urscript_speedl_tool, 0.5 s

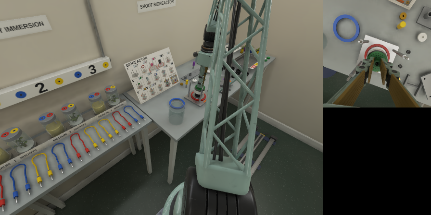R 279 606 873, 0 100 0, 55 0 84, 20. Base. Camera 738, 0 69 72, 100 0 0

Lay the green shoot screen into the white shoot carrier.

speedl(in_tool([0.000, 0.001, 0.055, 0.00, 0.00, 0.00]), a=5)
rq_move(230)
set_base([0.000, 0.000, 0.000])
